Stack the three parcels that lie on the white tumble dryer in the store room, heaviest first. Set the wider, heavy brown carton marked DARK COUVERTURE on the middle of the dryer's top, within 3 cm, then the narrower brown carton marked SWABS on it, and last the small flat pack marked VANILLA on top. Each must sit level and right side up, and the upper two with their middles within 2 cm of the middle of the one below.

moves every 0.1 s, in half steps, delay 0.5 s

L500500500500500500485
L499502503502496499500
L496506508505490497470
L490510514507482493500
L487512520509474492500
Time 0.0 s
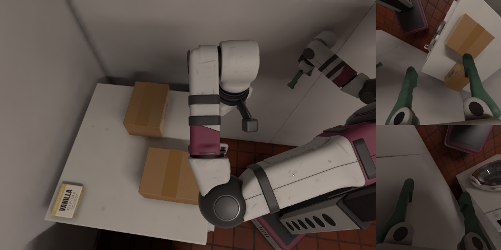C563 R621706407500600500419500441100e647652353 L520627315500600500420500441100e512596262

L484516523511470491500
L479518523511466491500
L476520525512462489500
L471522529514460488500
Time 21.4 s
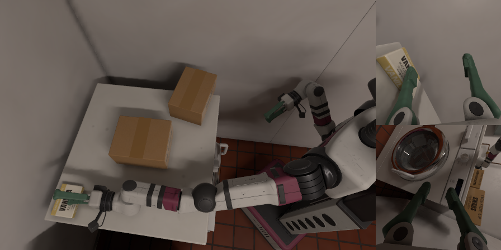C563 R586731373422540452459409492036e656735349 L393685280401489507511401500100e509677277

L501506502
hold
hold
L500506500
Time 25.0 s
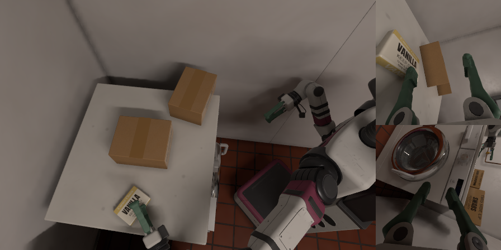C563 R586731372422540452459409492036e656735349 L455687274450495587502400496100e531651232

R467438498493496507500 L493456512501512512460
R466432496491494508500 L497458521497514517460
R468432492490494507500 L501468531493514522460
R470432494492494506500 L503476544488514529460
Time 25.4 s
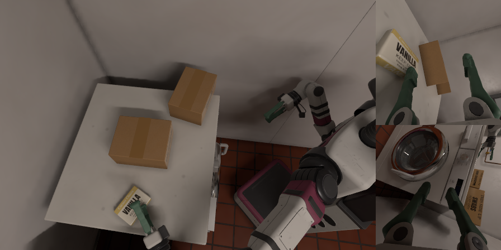C563 R585729372422539451460409493036e655735351 L455685274452494587503400495100e529649234

R469434497496496505500 L504480553485514536460
R471436503 L505480559482516541460
R469436511499504503500 L509480564479516545468
R468436517501508502500 L509480568476516547500e489506512
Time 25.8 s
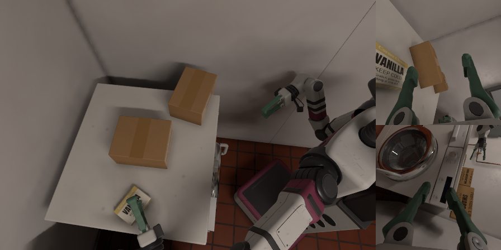C563 R577715372422532446464407497036e647732358 L454676277461492592513401497090e528648236

R467438519503510501500 L511478572476516547500e488512511
R464440522503512501500 L513478570477516549500e489508512
R459446525503514501500 L514480568477514549500e488504518
R453452527503514501500 L515480567475514550500e488508518
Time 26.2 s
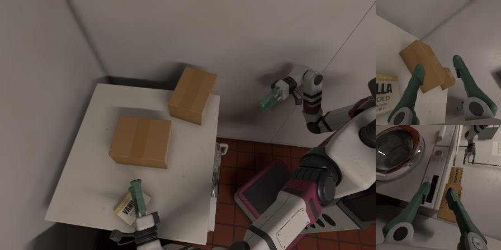C563 R570700372422529444466406499036e638727367 L454672290474495596540409506054e527652236

R448460530503514498500 L518480567475514550500e488508515
R444464532502514496500 L520482566477514549500e487508513
R443464530502514496500 L520482563477512549500e487508516
R442464529502516496500 L524482561477512549500e487502516
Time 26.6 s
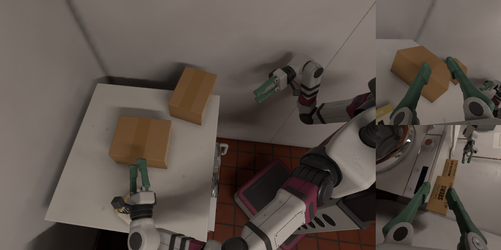C563 R562687376418530451466406499036e628720374 L457667306486505599572432514036e524653239

R442464531504518495500 L528482561477512549500e485500517
R443464533503518493500 L529482558478510550500e486498519
R444462532502518496500 L529482555478510550500e489500517
R444462532502520496500 L532482551478510550500e491498516
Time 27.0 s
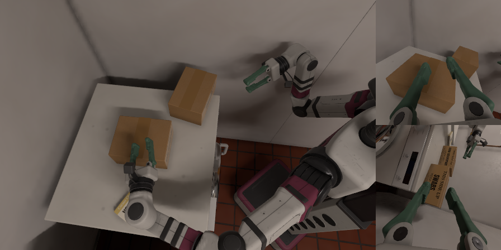C563 R550678383415533459464407501036e618710378 L461663321491520598593467515036e521655243

R444462532504522495500 L534482547479508552500e489492517
R446460534505522497500 L536482543481508551500e494490513
R448460534503522498500 L538482539484508552500
R453462541503522498500 L539482537484510552500
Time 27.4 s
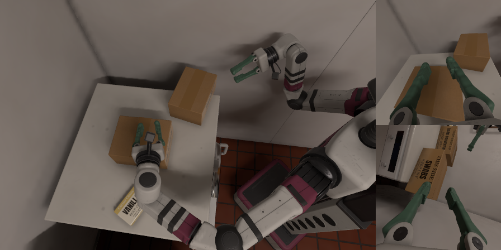C563 R537669390412538470459409504036e609698381 L466659334489533594599507509036e519654247

R457466548503520498500 L541482533484510552500
R464468558502518499500 L540484531485508553500
R472472562500516500500 L539484527487506552500
R482478553498512501500 L532484519492506542500
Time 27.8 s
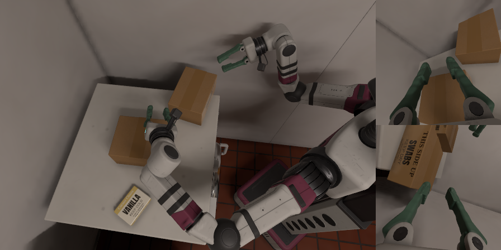C563 R525661397410541485457410508036e603685382 L474655344479541589589546499036e518651249

R489482538498508501500 L522488512494504530500
R494490521 L511494505497502517500
hold
R501502502501502502500 L500500500
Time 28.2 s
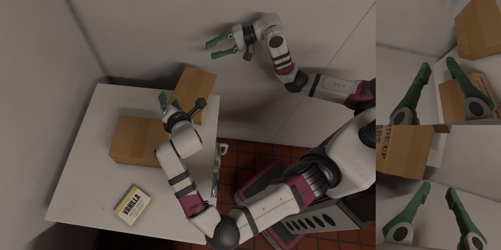C563 R515653408410543497457411513036e601672386 L483651352467541585563577487036e516650252

hold
R501500502
hold
R500508500e500508500 L500508500e500510500
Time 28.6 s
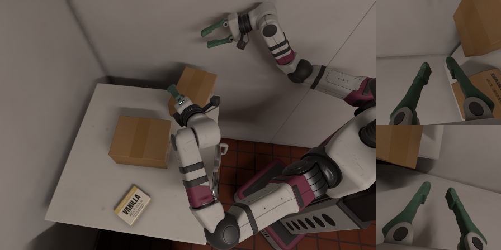C563 R513650414410543501457411516036e601667388 L487649354462537584546587482036e516649252

R500524500e500522500 L500524500e500524500
R500540500e500538500 L500540500e502536499
R500550500e499548498 L500548500e502540496
R500552500e499550498 L500550500e502540496
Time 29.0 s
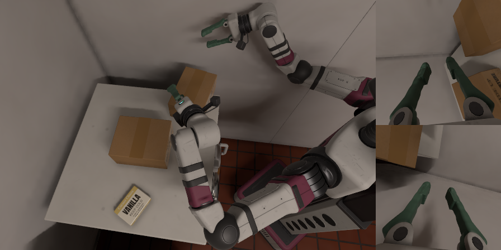C563 R513650415410543502458411516036e601668388 L487649354462537584546587482036e516649253

R500546500e500544500 L500546500e501540497
R502540499e500538500 L502540499e500540500
R502538499e500540500 L502538499e500542500
R500538500e500538500 L500538500e498544501
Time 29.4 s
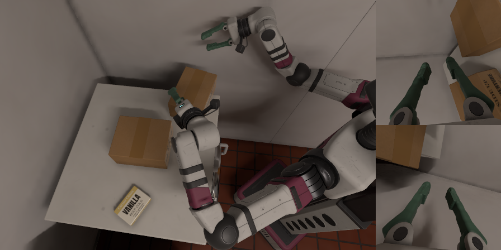C563 R513657415410543502458411516036e601676388 L487656354462538584547587482036e516656252

R500530500e499530503 L500530500e496544505
R500514500 L500514500e498526504
hold
hold
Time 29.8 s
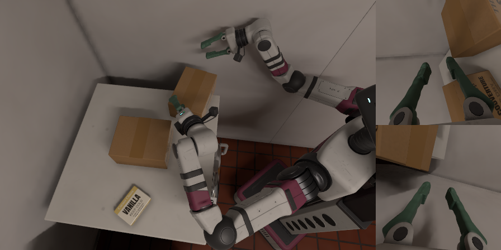C563 R513667414410543502458411516036e601686388 L487666354462538585546587482036e517666252

hold
hold
R501516497499500498500 L499516503
R501532494498498497500 L501534504
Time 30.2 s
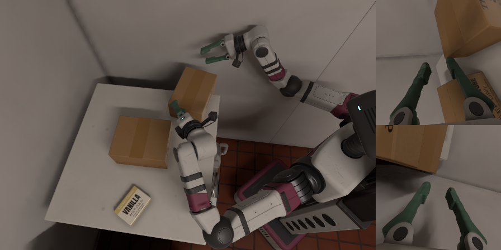C563 R513672415410543502458411516036e601690388 L486671354462537585547587482036e516671253

R500548493497498495500 L502550506500502500500
R500558493495498496500 L502562506
R498562494496496498500 L502564506502502499500
R498558494498496501500 L503558508502504499500
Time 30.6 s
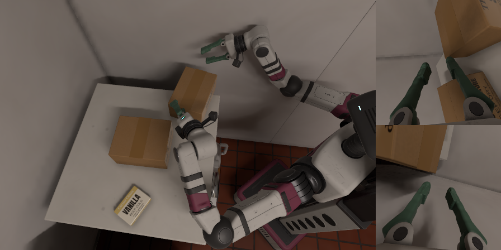C563 R513672414410543502458411516036e601691388 L486671354462538584546587482036e516672252

R498548494498496501500 L504552507
R498540494 L503544505502502499500
R498530494 L503530505502502499500
R499520496500498500500 L502520503500502500500
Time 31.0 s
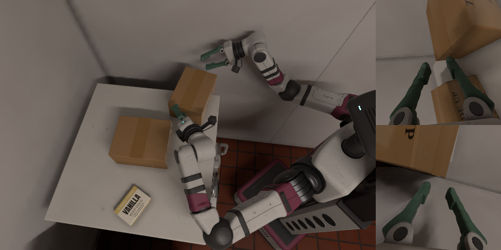C563 R513684413411546499455413518036e602699386 L487683355463537585546587482036e516677251

L503510501
R500502500
hold
hold
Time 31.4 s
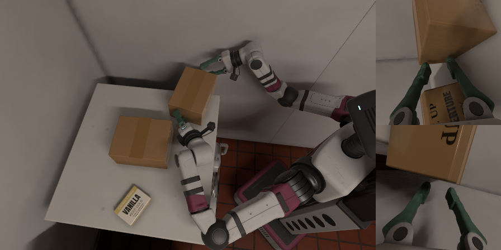C563 R513694412411545497455412518036e603705383 L487694357465536586547587483036e515685252

hold
R497500492 L503500508
R494500484 L507500514
R493500483 L507500517
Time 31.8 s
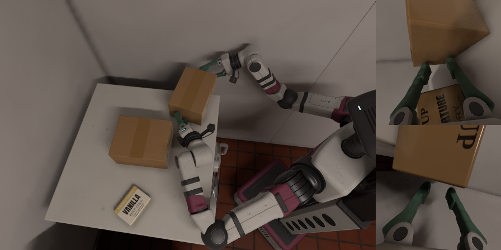C563 R513696411411545496455412517036e603706383 L488696357465536587546587482036e515686252

R493500486 L507500514
R491500482 L508500516
L506500513
R492502484
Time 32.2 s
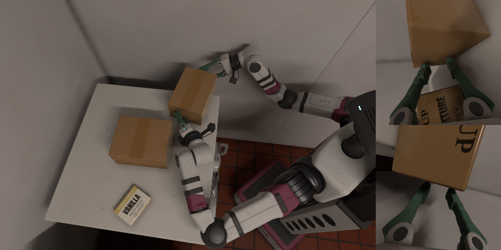C563 R512696410411545496455412517036e602706382 L488696359465536586546587482036e514689253

hold
hold
R492490484496492501500 L504488509
R492474484494490502500 L504474509502504499500
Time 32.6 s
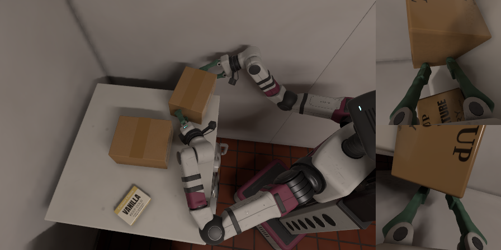C563 R512696409411545498455412517036e602706381 L489696360465537586546587482036e514690255

R493450486495490503500 L507450510
R495430482495490503500 L509430506503504501500
R495418482 L509418506504506499500
R493414483 L507416507504506499500
R493420483 L506422508507506500500
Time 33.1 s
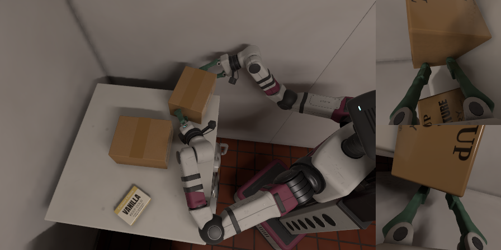C563 R512694410411545496455413518036e602705382 L488695360465537586547586482036e514690255

R494430484 L507432507507506500500
R494446484 L507446507504506499500
R496462483 L508464509504506499500
R494478484 L506480508
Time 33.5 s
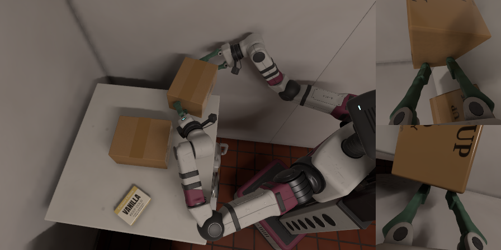C563 R512678410411545492455413518036e601692388 L488678360468537587547586481036e512683259

hold
hold
hold
R492496474495492503500 L500498500501504502500
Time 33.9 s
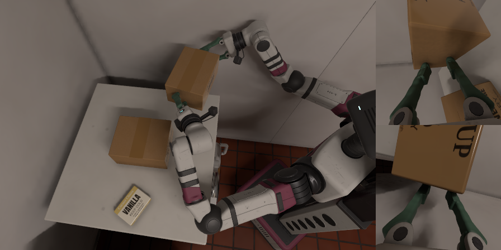C563 R512667410411545492455413518036e601682389 L489667360471535589546586481036e511681262

R489496462489488502500 L490498492
R484496451485482503500 L478498486499504503500
R482496440481478508500 L471496478496504505500
R481498436479478509500 L470496477493502504500
R482498437478476507500 L470498477495502503500
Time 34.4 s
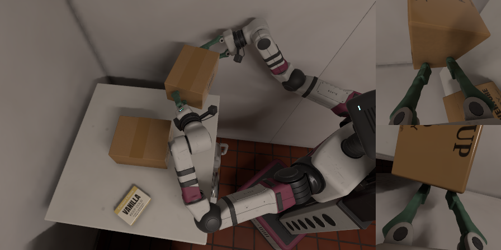C563 R512666409411544491455413518036e601681389 L488666360471535589546587481036e511680262

R481496436478474510500 L470498477496504505500
R480496434479476512500 L470496477497504507500
R481498436479478509500 L473498477496504505500
R481498436479480509500 L473498477496504505500
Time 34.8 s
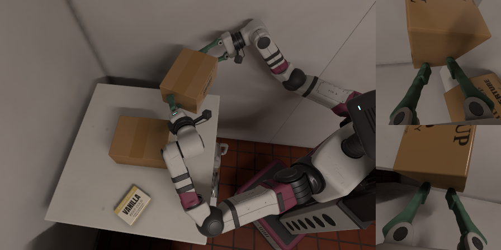C563 R509666402411539476456413523036e601682389 L482666355473537589544587477036e512678259

R480496434481482510500 L472496480499504506500
R480496434483482511500 L472496480499506506500
R480494434483482511500 L474496479496506505500
R482494433483484511500 L475496481497504507500
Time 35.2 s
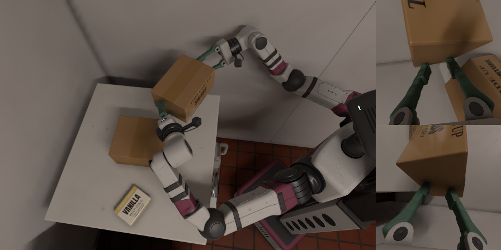C563 R506666391414528456458414529036e601682388 L473666348473541587541587472036e513677258

R485492431482484512500 L473496482497504507500
R486490428482484512500 L475496481497504507500
R487488430484486513500 L476496482497504507500
R487488430486486512500 L477498484499504506500
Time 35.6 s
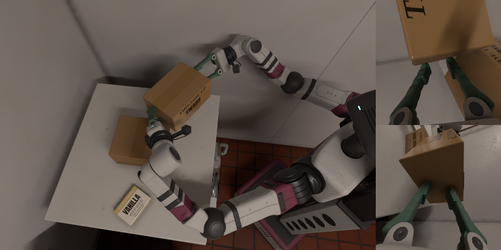C563 R503666380419514443460415535036e599682386 L466666342475543587537587467036e512678260

R489498440488488511500 L483504489501504504500
R491506453488490508500 L492510496502508503500
R493514468491492504500 L501516502503510501500
R497516481 L508518509503510498500
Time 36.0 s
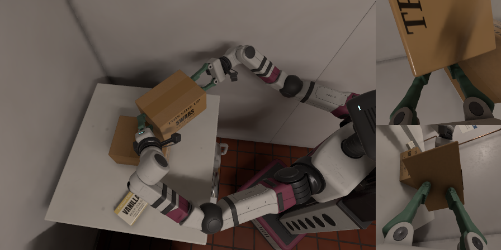C563 R500665368425500433464416541036e597684382 L458666335474546585533587463036e510678263

R499514484496498501500 L512514511506510498500
R499508484 L511508509504508499500
L503506505
R496500486 L496500498498498501532
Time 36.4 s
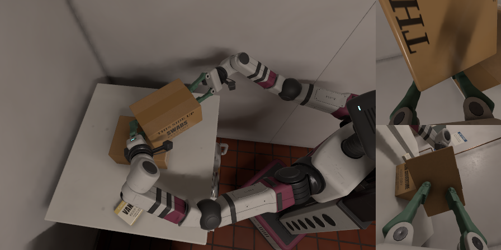C563 R499666359431490429466417545035e596682379 L453668331476546585530587461036e510679265

L485484488498492504500
L477466477500488507540
L481440472501484512540
L490422473501484516540
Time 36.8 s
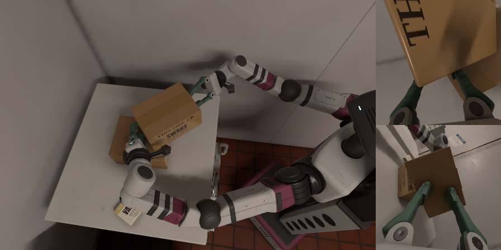C563 R499669359431488428467418546035e596685379 L453670331479544587529588462035e509680266

L498412482503484515540
L506410494504484514540
L518416509503486512533
L529428526502490511500
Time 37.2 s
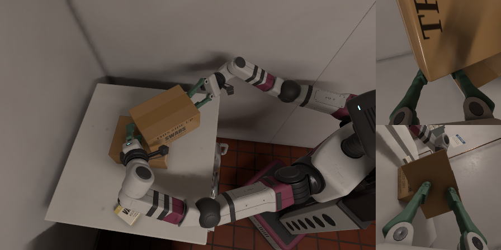C563 R498669357432488428466418546036e595684378 L449666328472544585527589463045e510676265

L538448547
L545470561499498503500
L548490572496500501500
R500500500 L545502571493504497500
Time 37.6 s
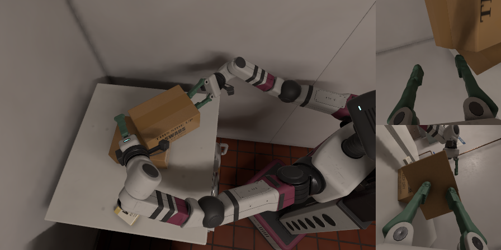C563 R499669357432488428466418546036e595684378 L450646325457539582521592468080e511668267

L534514559495504496500
L523524542496502498500
L510528519496500498500
L503522505
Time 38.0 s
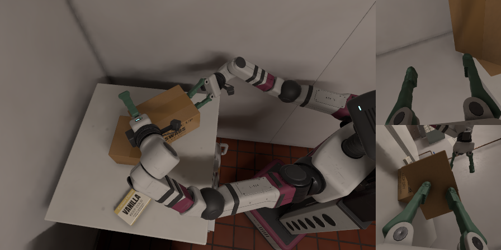C563 R499669357432488428466418546036e595684378 L459637336453537580519593468100e509666274

L502512499
hold
hold
hold
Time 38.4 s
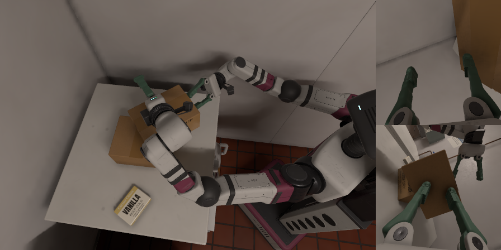C563 R499669357432488428466418546036e595684378 L465641348455542579521591464100e508669279

L500506500499496498500
L500516500499488498500
L500516500498488501500
hold
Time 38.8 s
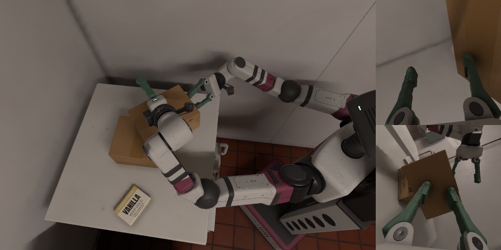C563 R499669357432488428466418546036e595684378 L465643348455542579521591463100e508670278

L498508501
L498510501
L498512501
L498512501
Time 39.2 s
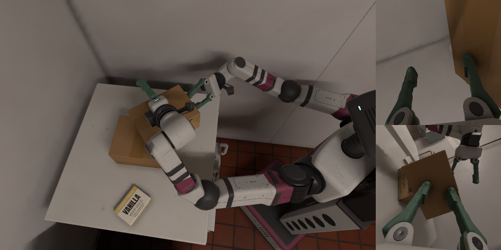C563 R499669357432488428466418546036e595684378 L465645348450542575523591464099e508671277

L496512501
L489514498
L481514493
L468514488
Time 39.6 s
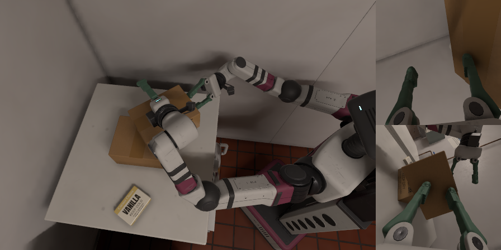C563 R499669357432488428466418546036e595684378 L465645348449542575523591465098e508671277

L457516483
L453516480
L451518480
L445516479
